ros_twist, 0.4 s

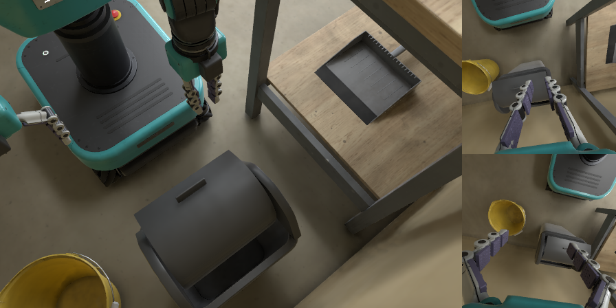R 454 -245 721, 0 0 -100, 0 100 0, 116. L 502 60 666, 6 0 -100, 0 100 0, 26. Camera 811 -124 1280, -29 23 -93, 61 79 1

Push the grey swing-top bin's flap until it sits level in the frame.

right_twist: {linear: {x: 0.000, y: -0.001, z: 0.000}, angular: {x: 0.00, y: 0.00, z: 0.00}}
right_gripper: {position: 0.116}
left_twist: {linear: {x: 0.106, y: -0.158, z: -0.139}, angular: {x: 0.01, y: -0.16, z: 0.00}}
left_gripper: {position: 0.000}
